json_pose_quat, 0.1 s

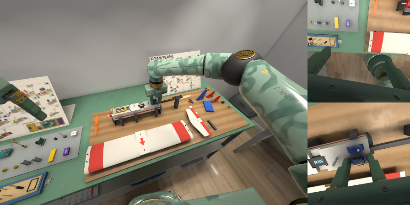R 564 -80 132, 0 0 -100, 17 -98 0, 36. L 365 342 330, 0 0 -100, 0 -100 0, 110. Base. Head -8 46. Camera 150 -11 565, 69 -10 -72, -14 -99 0
{"right": {"position": [0.564, -0.080, 0.132], "rotation": [0.001, -0.996, -0.087, -0.001], "gripper": 0.036}, "left": {"position": [0.365, 0.342, 0.330], "rotation": [0.002, 1.000, 0.002, 0.000], "gripper": 0.110}, "base": [0.000, 0.000, 0.000], "head": [-0.138, 0.805]}

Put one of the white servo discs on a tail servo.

{"right": {"position": [0.564, -0.082, 0.141], "rotation": [0.000, -0.996, -0.087, 0.000]}}
